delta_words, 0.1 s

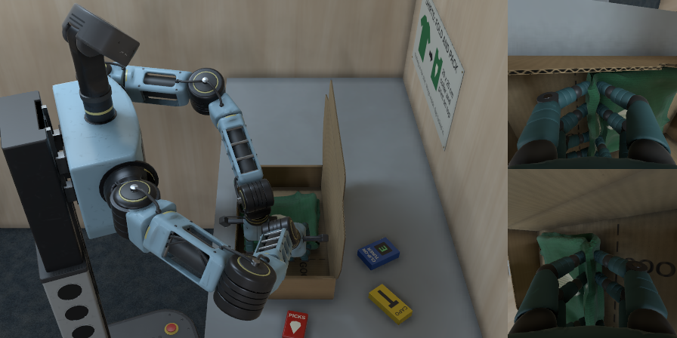R 107 1186 1065, 28 78 56, -1 59 -81, 3, tips 18 -11 129, 19 8 128, -19 9 129, -19 -10 129. L -5 1186 1065, 0 98 21, 0 -21 98, 3, tips 18 11 129, 19 -8 128, -19 -9 129, -19 11 129. Base. Camera 1222, -1 66 75, 100 1 0

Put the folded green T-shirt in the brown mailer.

R right 0 open 4t500493501i500508502m500507501r500495500 L right 0 open 2t500506501i500492502m500494501r500504500 B500500500
